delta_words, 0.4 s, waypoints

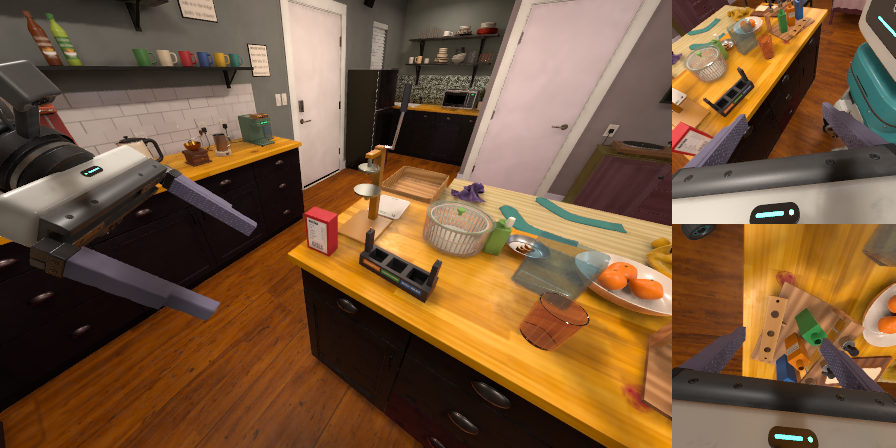R 647 341 122, 23 97 -2, 55 -11 83, 128. L -137 199 210, 75 66 2, 0 3 -100, 128. Base. Head 0 35. Camera 539, 0 57 82, 100 0 0

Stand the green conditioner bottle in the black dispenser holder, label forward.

R right 1 near 2 tipaway 0 L right 2 tipaway 0 B515500500
